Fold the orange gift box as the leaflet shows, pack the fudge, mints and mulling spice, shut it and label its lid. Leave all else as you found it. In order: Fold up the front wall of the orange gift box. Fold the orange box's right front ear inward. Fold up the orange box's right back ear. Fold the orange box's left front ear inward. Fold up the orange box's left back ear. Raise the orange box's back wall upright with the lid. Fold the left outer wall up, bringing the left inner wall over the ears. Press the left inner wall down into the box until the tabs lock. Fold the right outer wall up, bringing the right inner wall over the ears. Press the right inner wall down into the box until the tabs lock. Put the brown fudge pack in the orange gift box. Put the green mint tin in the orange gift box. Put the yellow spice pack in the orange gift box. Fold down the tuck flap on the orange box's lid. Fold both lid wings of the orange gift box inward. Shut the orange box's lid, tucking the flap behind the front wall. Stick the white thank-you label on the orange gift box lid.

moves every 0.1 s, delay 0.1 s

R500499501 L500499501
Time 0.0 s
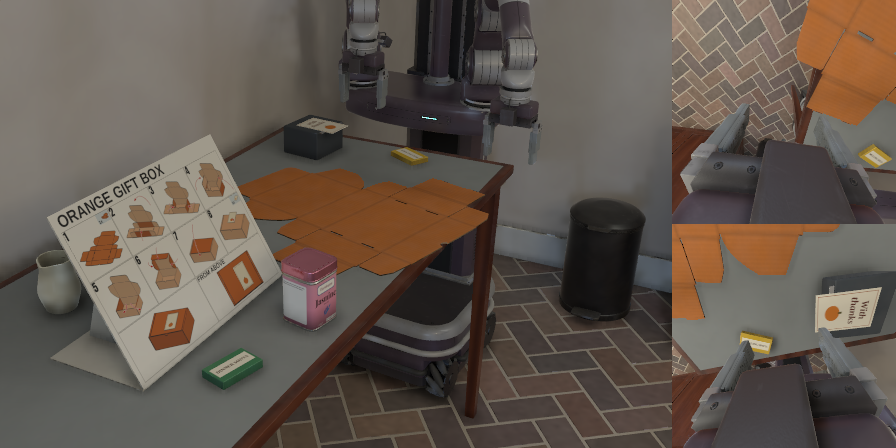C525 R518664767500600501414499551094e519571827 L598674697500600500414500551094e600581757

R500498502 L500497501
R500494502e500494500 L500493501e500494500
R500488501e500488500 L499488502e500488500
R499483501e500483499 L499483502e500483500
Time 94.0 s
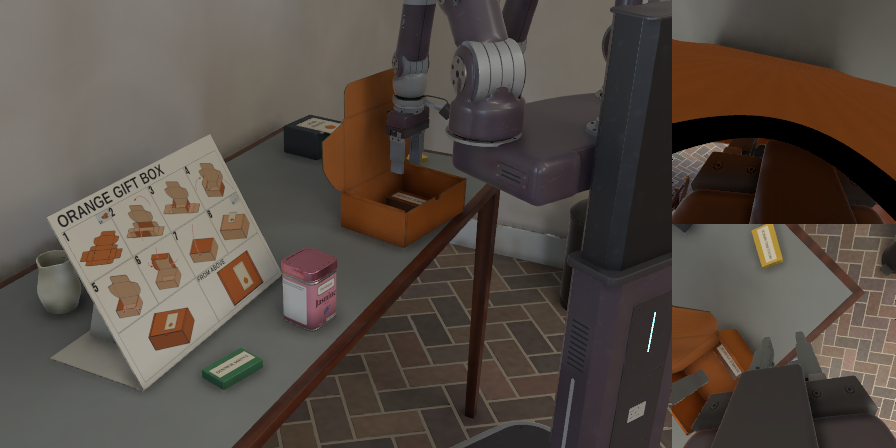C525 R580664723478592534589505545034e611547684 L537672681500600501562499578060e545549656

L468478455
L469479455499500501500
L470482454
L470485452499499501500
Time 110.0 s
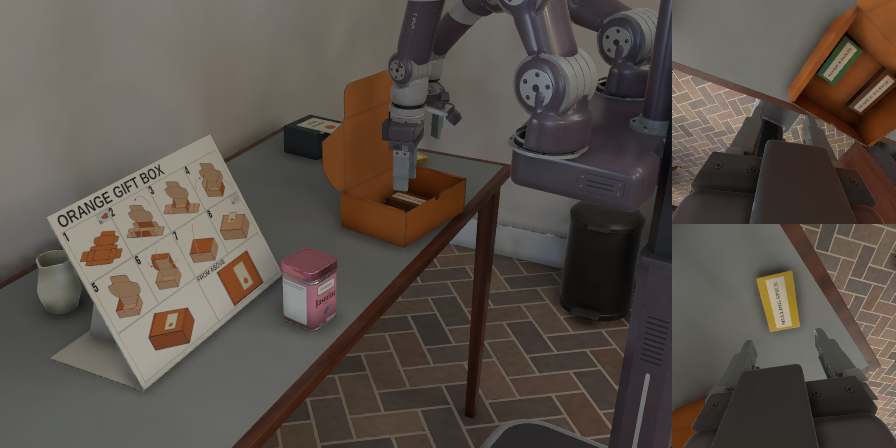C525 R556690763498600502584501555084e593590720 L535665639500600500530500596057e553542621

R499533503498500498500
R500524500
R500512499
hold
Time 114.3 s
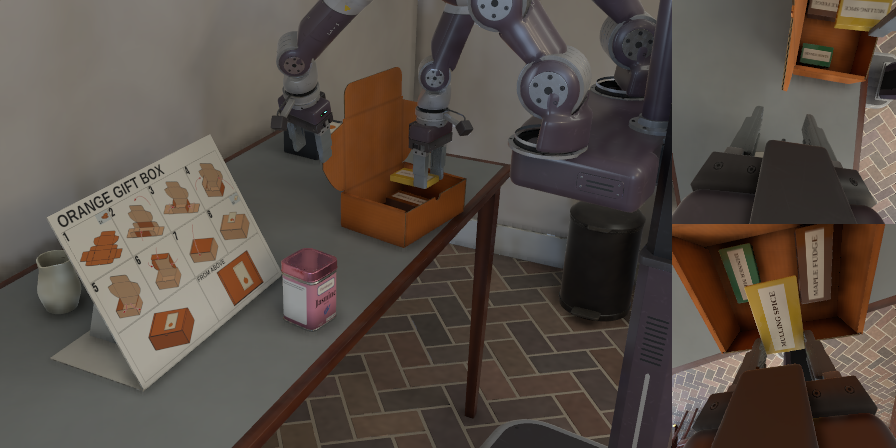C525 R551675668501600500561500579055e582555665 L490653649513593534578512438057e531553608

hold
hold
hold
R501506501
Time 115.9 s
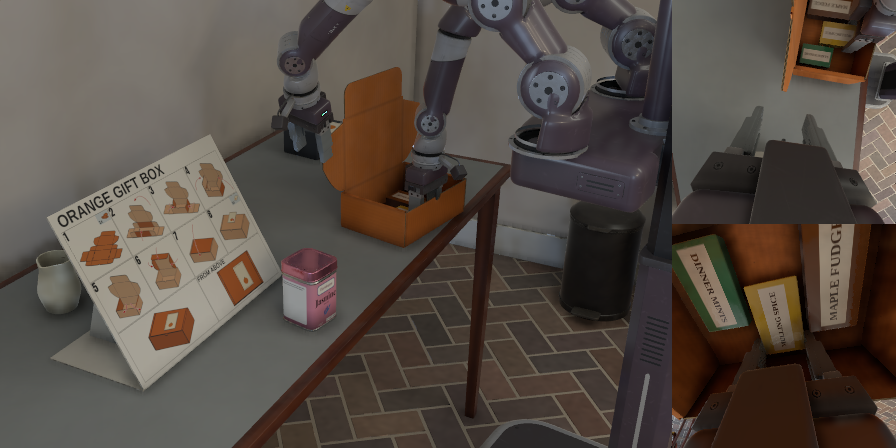C525 R550700670500600500562501578055e573576668 L490653649513593534578512438057e532553608

hold
R501499500
hold
hold
hold
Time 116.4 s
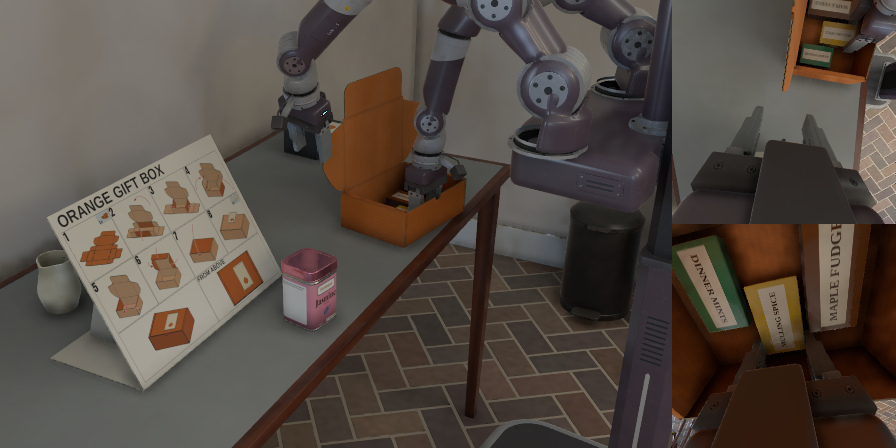C525 R550700670500600500562501578055e573576668 L490653649513593534578512438057e532553608

R501499500500500500510
R501499500500500500506
hold
hold
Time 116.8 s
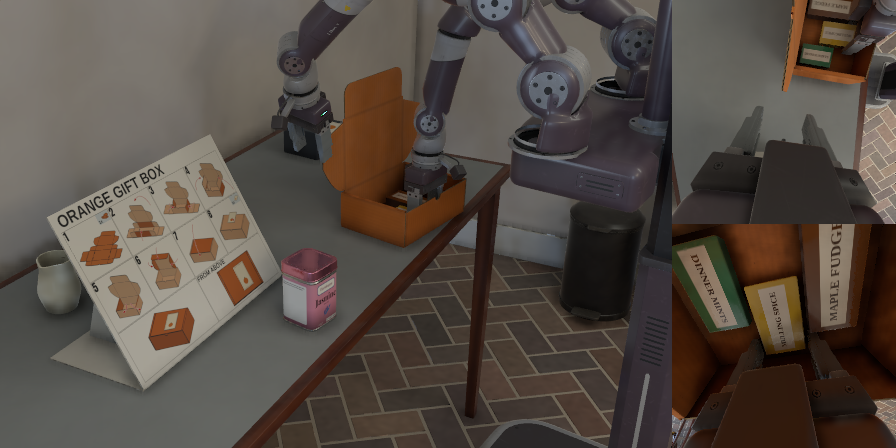C525 R550700670500600500562500578065e573576668 L490653649513593534578512438057e532553608

hold
R501496501
R501489501
R501480500
R501470500
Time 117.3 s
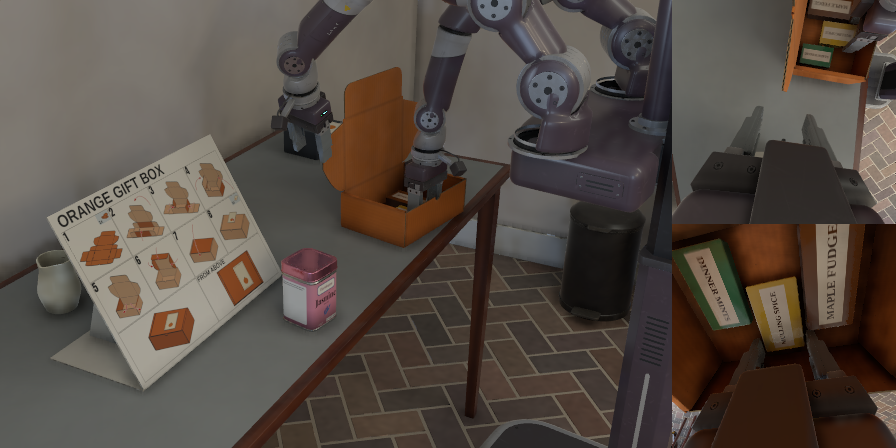C525 R550697670500600500562500578061e574575668 L490653649513593534578512438057e532553608

R501459500
R499450502
R495448507501500500500
R491449512502500501500
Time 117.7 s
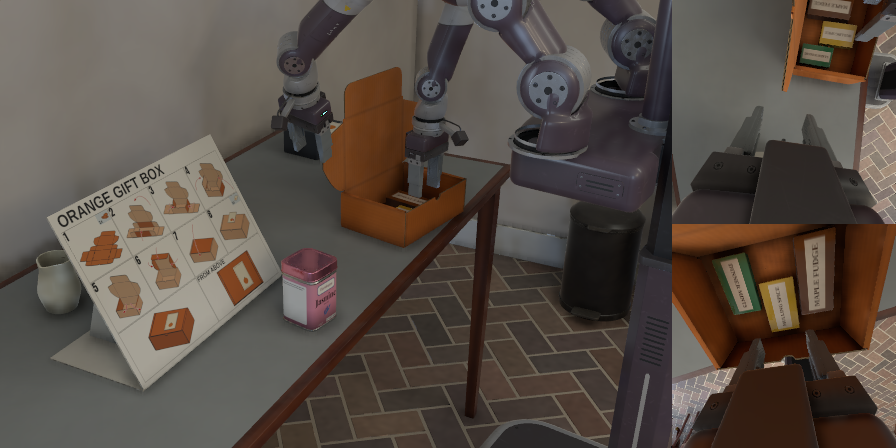C525 R549679671499600500562501578061e579561667 L490653649513593534578512438057e532553608

R487451516502501502500
R485452517502500502500
R486451517502500502500
R487450516503500503500
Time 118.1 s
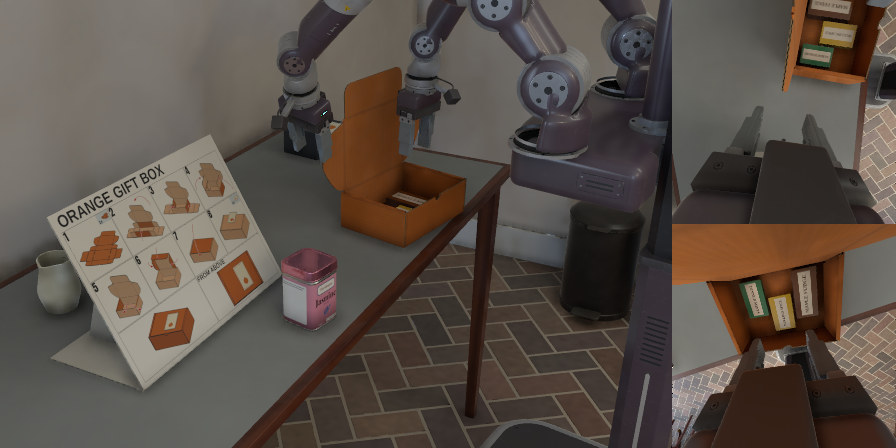C525 R543658677496600503562500578061e587547669 L490653649513593534578512438057e531553608

R487450515504500504500
R487449515504500505500
R485450515505500506500
R482452517506500507500
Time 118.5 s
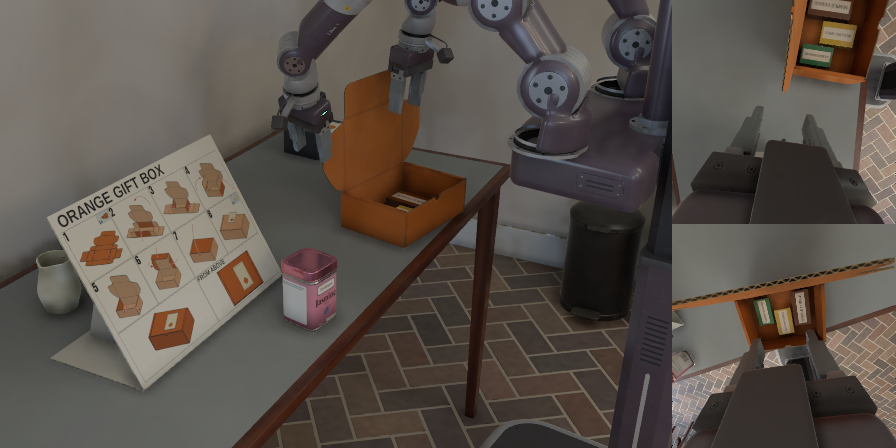C525 R537637684489599508562500578061e596537669 L490653649513593534578512438057e532553608

R479457519506500507500
R479466518506500507500
R484485514505500506500
R490501509503501504500
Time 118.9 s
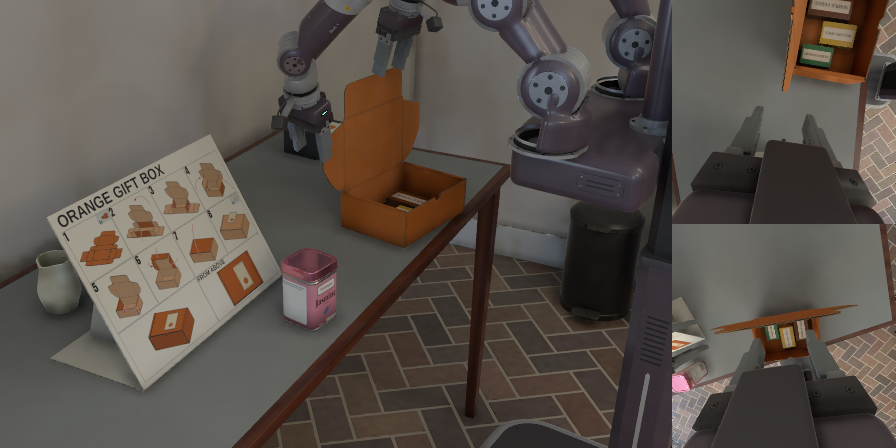C525 R528621691479596516562500578061e600533669 L490653649513593534578512438057e531553608

R496510505
R500511501
R502507500
hold
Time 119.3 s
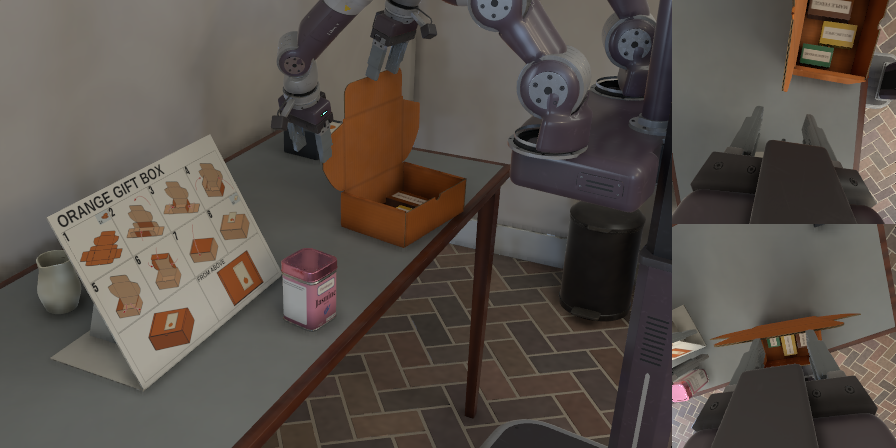C525 R526625693478596518563500578061e598535670 L490653649513593534578512438057e532553608

hold
hold
R501501500
R501502500
hold
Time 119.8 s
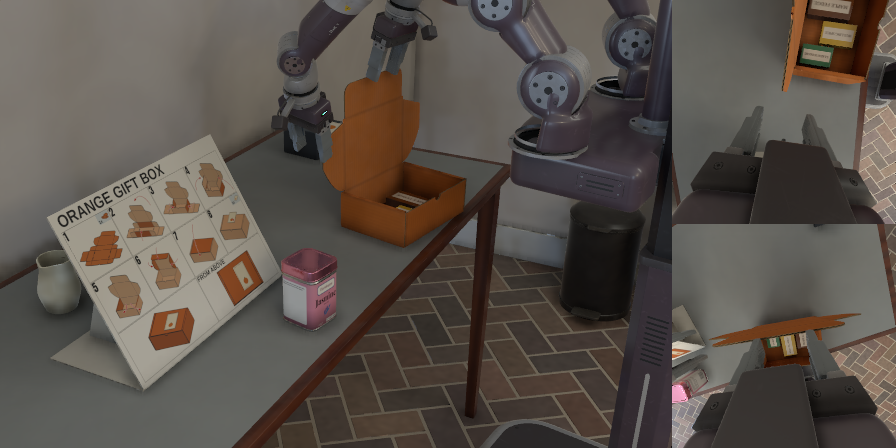C525 R526625693477596519563500578061e598535670 L490653649513593534578512438057e532553608

hold
R506502496
R511502493
R513503491
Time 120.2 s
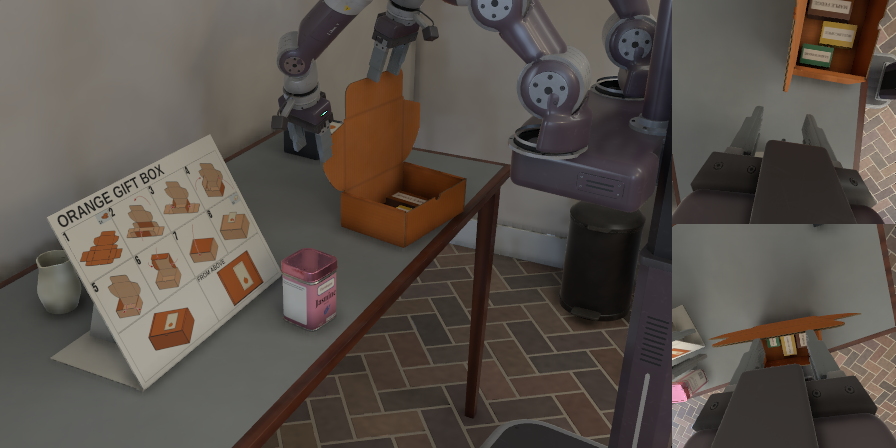C525 R527625692477595519563500578061e599535669 L490653649513593534578512438057e531553608

R514504491
R512508491
R511512492
R512518492
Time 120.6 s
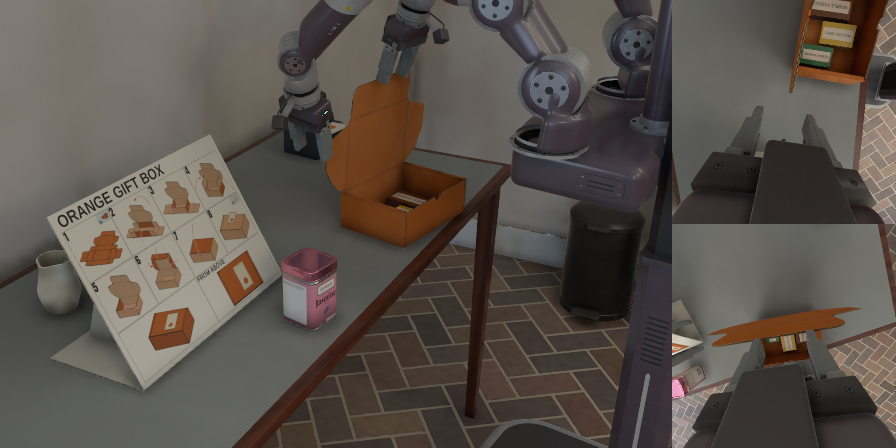C525 R532625689476595519563500578061e602532668 L490653649513593534578512438057e531553608

R512524492
R512530492
R510528493
R509527494
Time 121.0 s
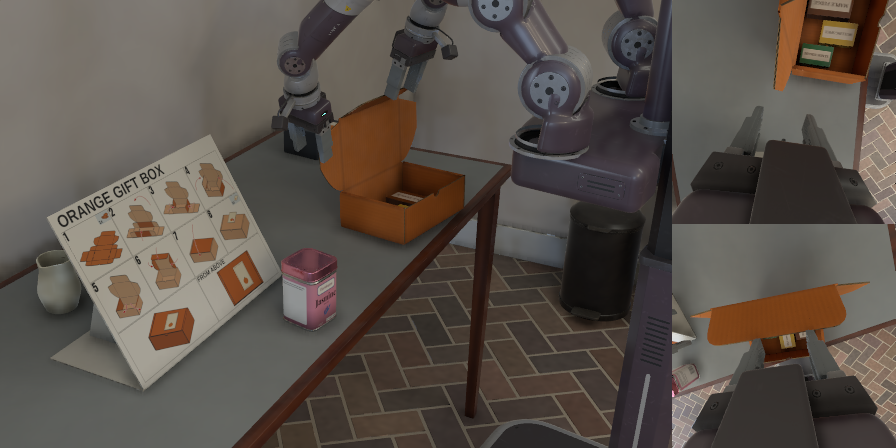C525 R536634685477595519563500578061e602533666 L490653649513593534578512438057e531553608

R508528495
R504529498
R499529502
R494524506
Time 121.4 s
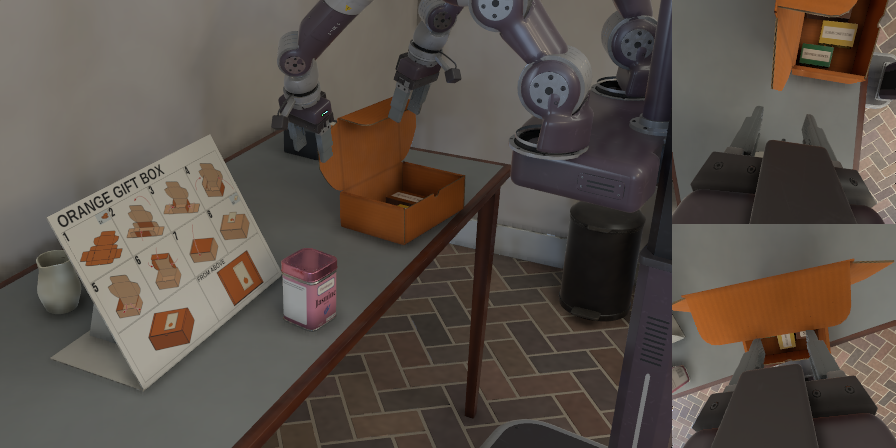C525 R538645684477596519563500578061e598538666 L490653649513593534578512438057e532553608

R493519507
R493512506
R495508505
R495505505
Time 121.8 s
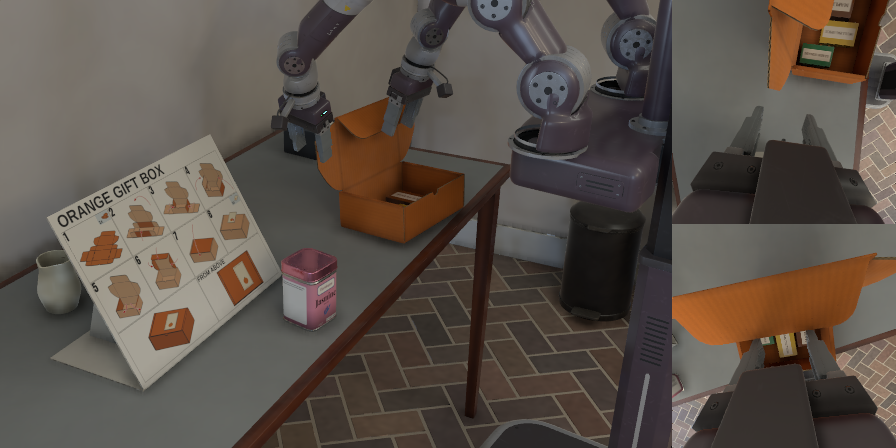C525 R534653686478596518563500578061e592543668 L490653649513593534578512438057e532553608

R496503504
R507498496497500496500
R520493485493500491500
R528488479490499488500
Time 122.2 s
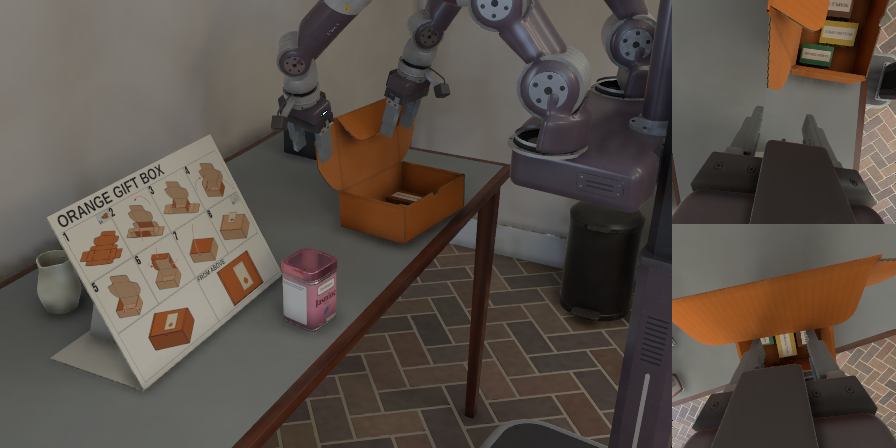C525 R535653686482597516563499578061e591545669 L490653649513593534578512438057e532553608

R531486480490498489500
R536489496494490494500
R541494515499482500500
R539495530501477504500
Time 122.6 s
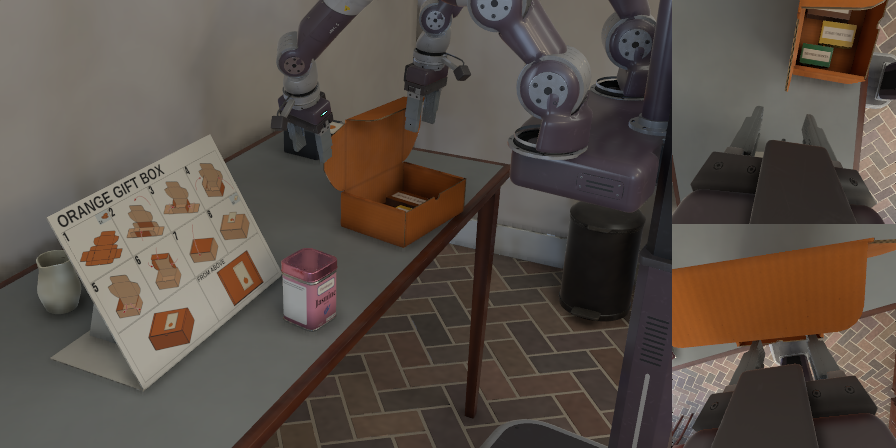C525 R549648682492600505555501584061e596538669 L490653649513593534578512438057e532553608

R532494537502475505500
R525494543502474504500
R520494546503474504500
R514495547503474505500
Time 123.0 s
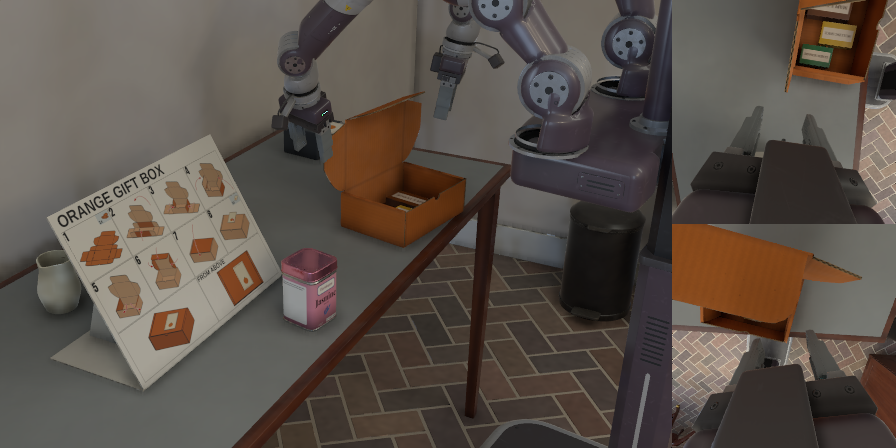C525 R562646700482598501516502599061e608533680 L490653649513593534578512438057e531553608

R509497546503474505500
R505501541503475505500
R501503535503475505500
R498504529503474505500
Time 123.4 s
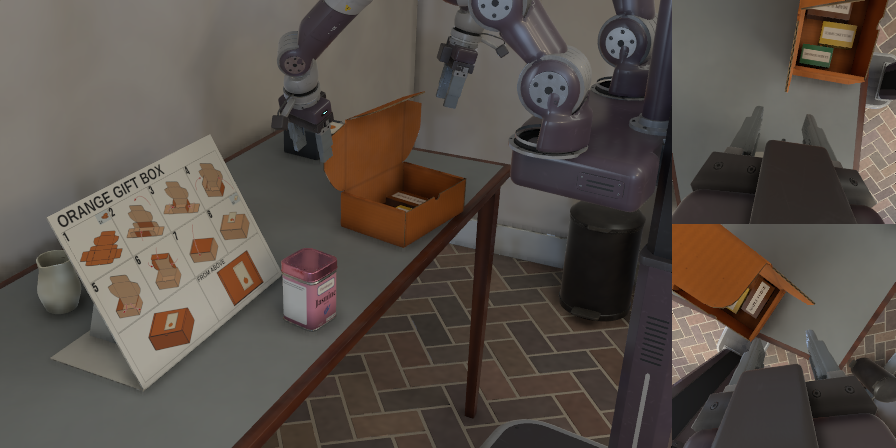C525 R564646715476597496484500599061e611536687 L490653649513593534578512438057e531553608

R496505523502474505500
R494506520502475506500
R493507519502475506500
R493507518503475505500
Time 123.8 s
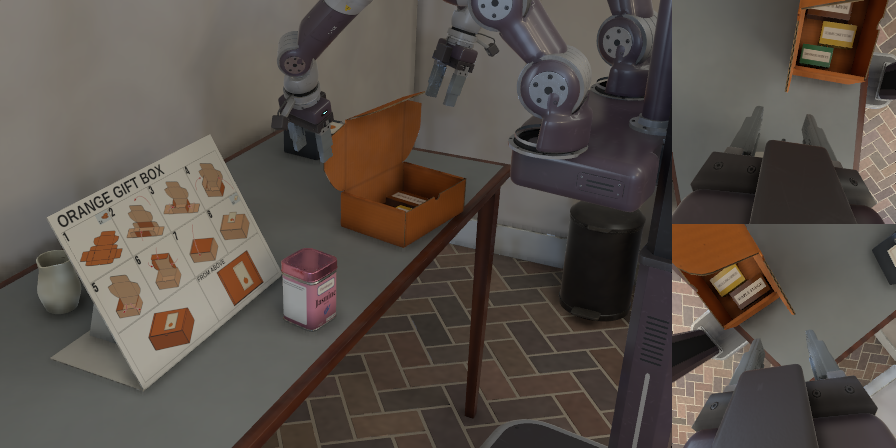C525 R561649726471595487444494583061e610544698 L490653649513593534578512438057e532553608

R492507517503477505500
R493507514502481504500
R495505509501487503500
R498502504501493502500
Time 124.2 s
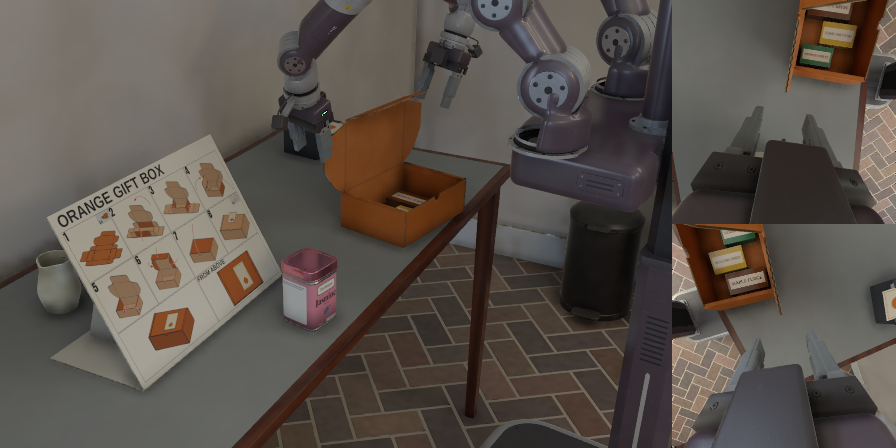C525 R558653733470593480424489563061e608551705 L490653649513593534578512438057e532553608

R500500501
hold
hold
hold
hold
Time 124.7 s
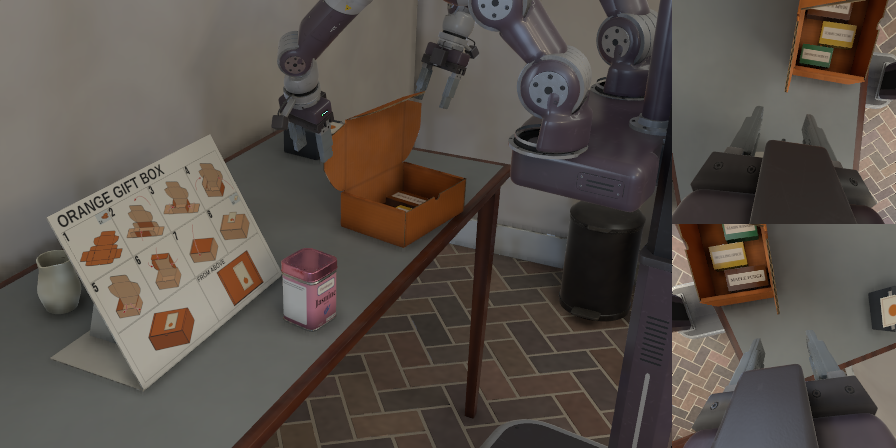C525 R558653733470593480422488562061e608551705 L490653649513593534578512438057e532553608

R494503488496501495495 L508503509496500495500
R487507478492502490500 L516507518492499491500
R484508477494501492500 L517508520494499493500
R486505481 L514505517498500497500
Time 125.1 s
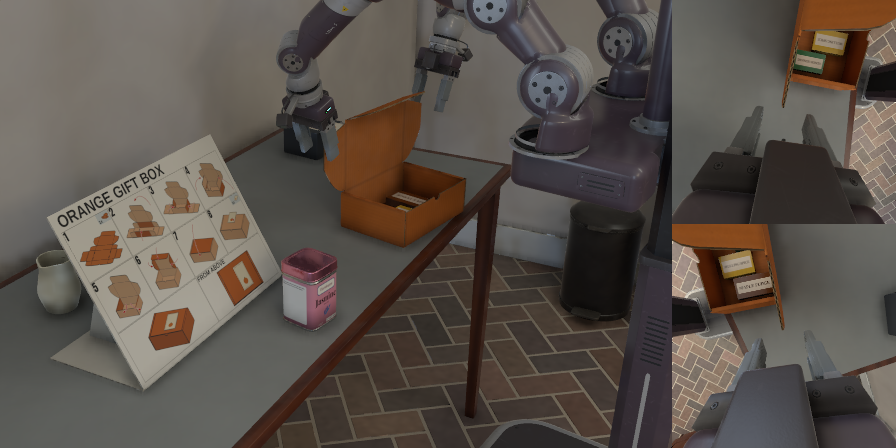C525 R554655728478594475423499564056e603553705 L494655654520594527579501438057e531556612

R492502486 L511501511
R497499491 L508500505
L504499502
R500500499
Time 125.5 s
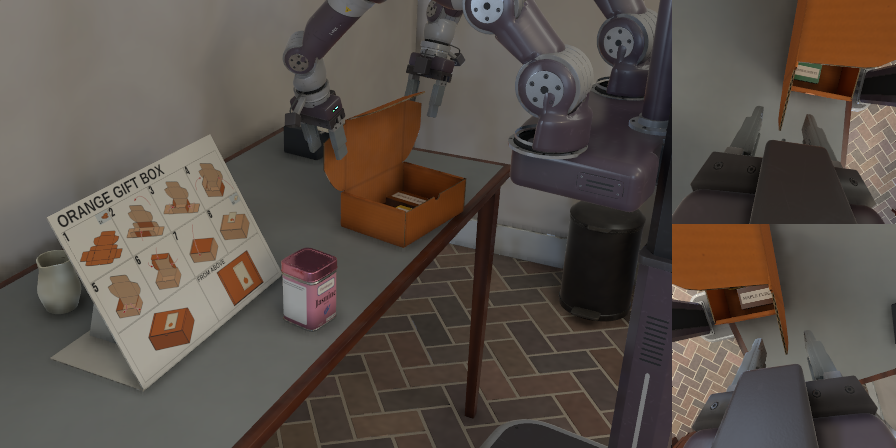C525 R550656723479594474423500564056e600554703 L498656658521594527579500438057e532557616

hold
hold
hold
L501499499
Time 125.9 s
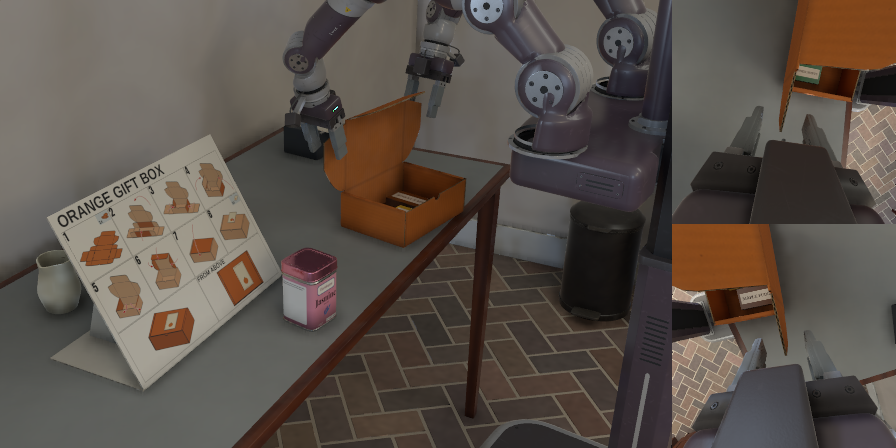C525 R550656723479594474423500564056e600555703 L498656659521594527579500438057e532557616

hold
R501499499 L500499499
hold
hold
hold
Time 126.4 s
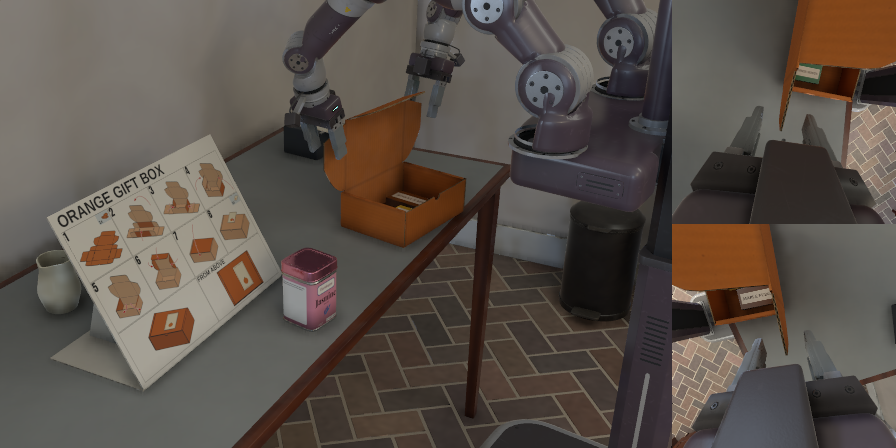C525 R550656723479594474423500564056e600554702 L498656658521594527579500438057e532557616

R501499499500500500460 L501499499500500500460
R501499499500500500460 L501499499500500500460
R501499499500500500460 L501500499500500500460
R501499499500500500485 L501500499500500500483
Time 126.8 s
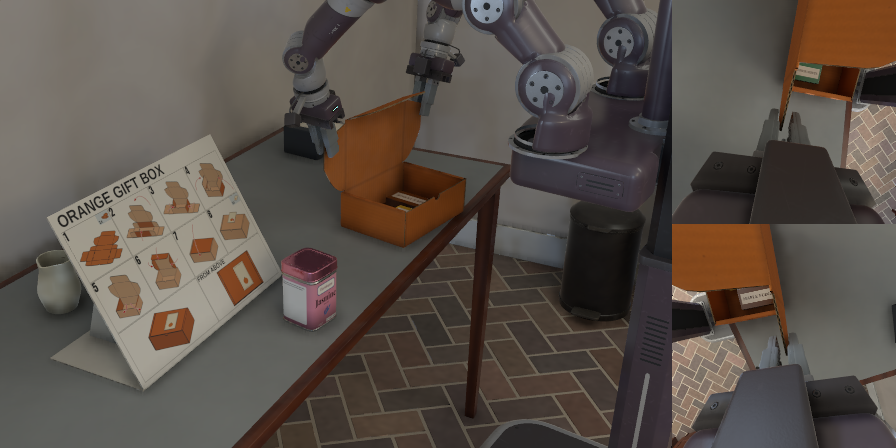C525 R550656723479594474423500564006e600554702 L498656658521594527579500438005e532557616

hold
hold
hold
hold
R502499498500504501500 L503499498500496500500
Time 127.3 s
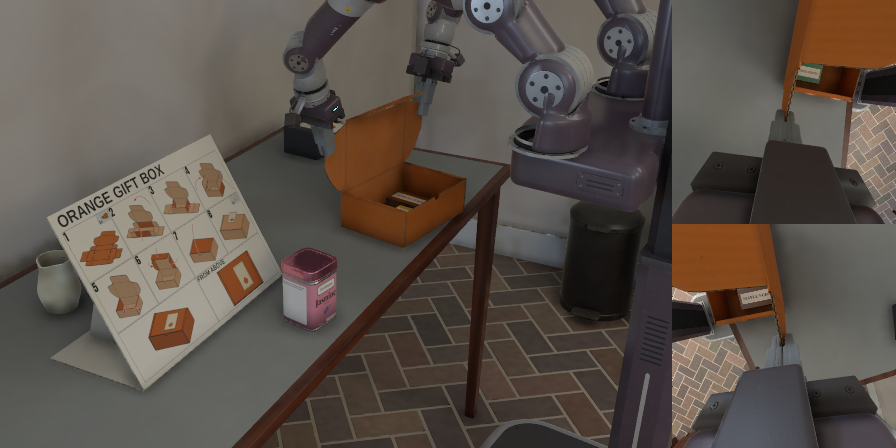C525 R550656722479594474423500564005e600554702 L498656658521594527579500438002e532557616

R505499496500512501500 L507500496500488500500
R508499493500517500500 L509500494500483500500
R508499492499518500500 L510500494499482499500
R507499491499519500500 L510499495499482499500
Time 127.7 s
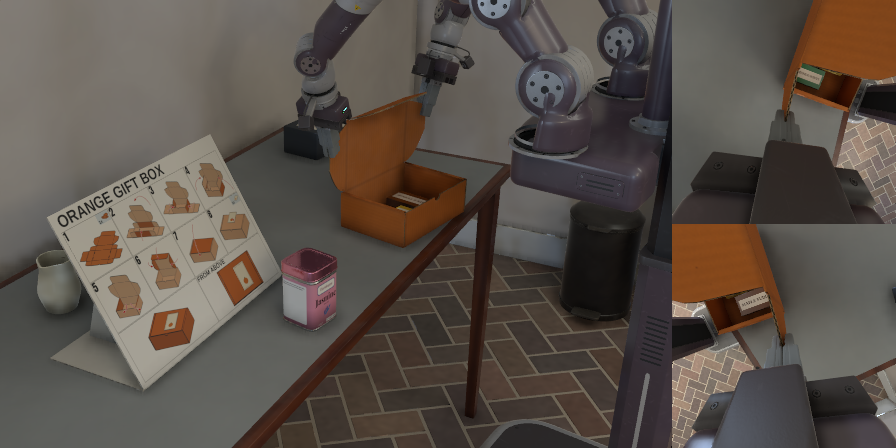C525 R552656721474594478435499576003e602552701 L500656657515594531588501453002e534553614

R505500491500519500500 L510500497499481499500
R505500491500518499500 L510500497499481499500
R505500490499518499500 L511500498500481499500
R504501490499519500500 L511500499500482500500
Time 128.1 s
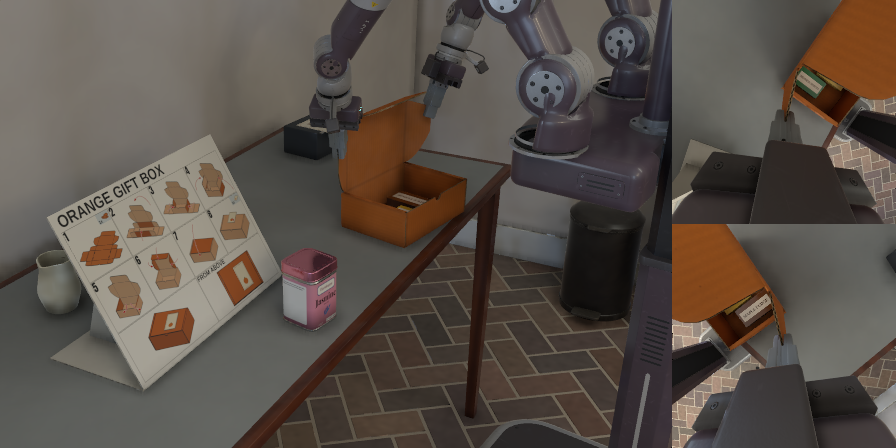C525 R555656717468594487462500593002e605547695 L504656655505594534599500483002e540548612

R504500489500519500500 L511499499500482499500
R503500489500518499500 L512499500499482499500
R502500490499518499500 L511499501499482499500
R501500489500518500500 L511500502500482499500
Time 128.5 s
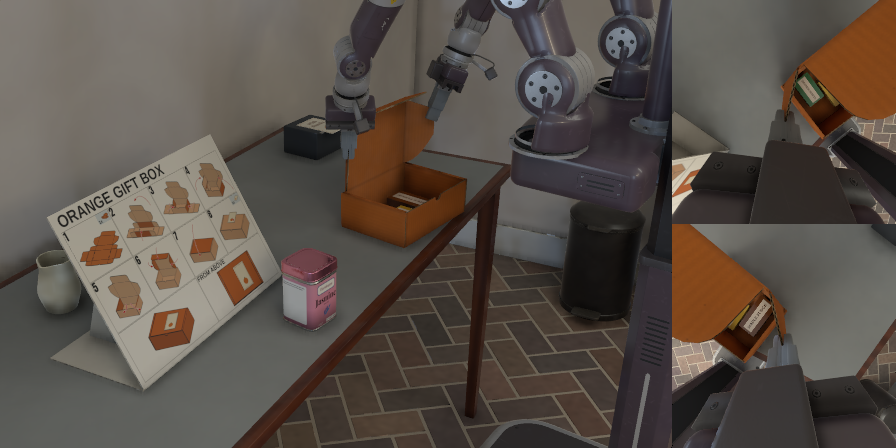C525 R556656713466594495486500599002e607545691 L508656655497594534600500508002e544545612

R501500489500518500500 L511500502500482500500
R500500489500518500500 L512500503500482500500
R500500488500518500500 L512500504501482500500
R500501487501517502500 L513501504502483501500
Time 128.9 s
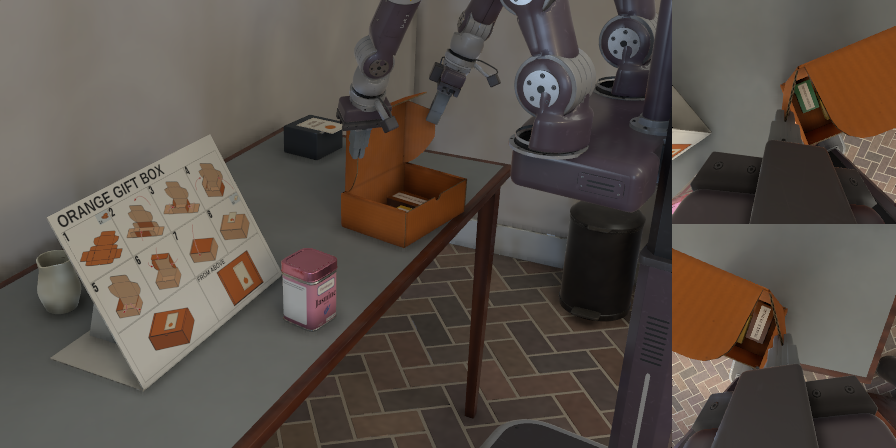C525 R556656708466594507518499598002e606542685 L513656656485594532592501539002e550543614

R501502486502517503500 L513501504503483502500
R501503486502517504500 L514502503504483503500
R500503486502517505500 L514503503505483503500
R499503486502517505500 L513503504505483503500
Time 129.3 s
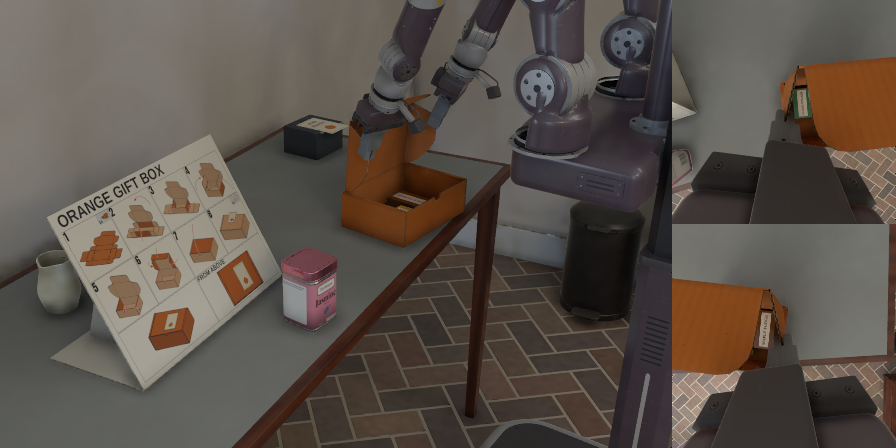C525 R556657703464591520545498589002e610545676 L518657657472591531578502563002e560545612

R498503486501517506500 L513503505505483503500
R497504487501517506500 L512503506506483502500
R497503487501517506500 L511503506506484502500
R497505490502513507500 L508504506506488504500
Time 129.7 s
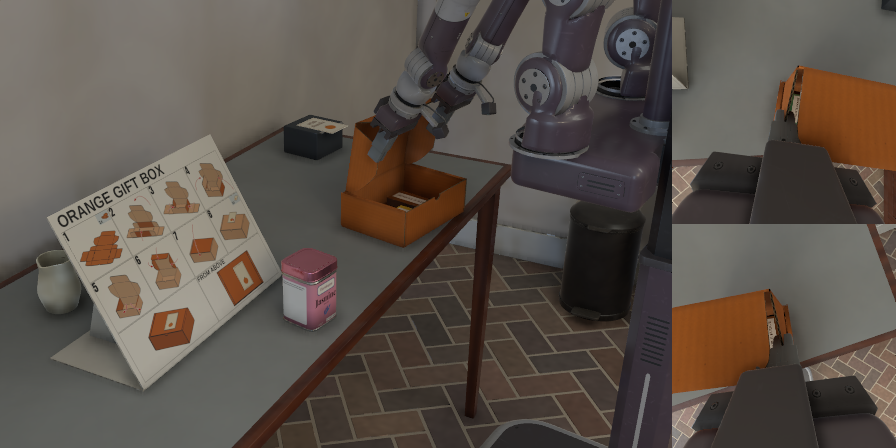C525 R556658699463587532565500576002e612548671 L522659658461587529560500580002e568550610

R497507495505505508500e503510494 L504507503506494507500e514519491
R498509499507500509500e496506498 L501509501507499509500e506515498
R497511502509499510500 L498511502508501511500
R495513503510500512500e498512497 L497513504509501513500e494514515
